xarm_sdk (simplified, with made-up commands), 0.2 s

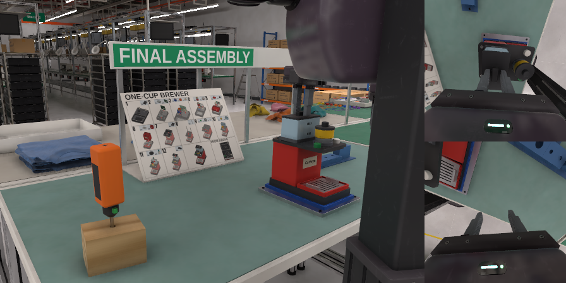R 397 -249 196, 0 0 -100, 86 -51 0, 58. L 385 -19 238, 0 0 -100, -87 -49 0, 24. Base. Camera -522 366 374, 96 -14 -23, -14 -99 1
right.set_servo_cartesian([396.6, -249.2, 196.1, -179.8, 0.0, 59.2])
right.set_gripper_position(446)
left.set_servo_cartesian([385.4, -19.2, 238.0, -179.8, 0.2, -60.7])
left.set_gripper_position(183)
base.move(0.0, 0.0, 0.0)

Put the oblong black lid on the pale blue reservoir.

right.set_servo_cartesian([396.9, -249.5, 195.7, -179.8, 0.0, 59.2])
left.set_servo_cartesian([385.8, -18.0, 258.2, -179.8, 0.2, -60.7])
base.move(0.0, 0.1, 0.0)
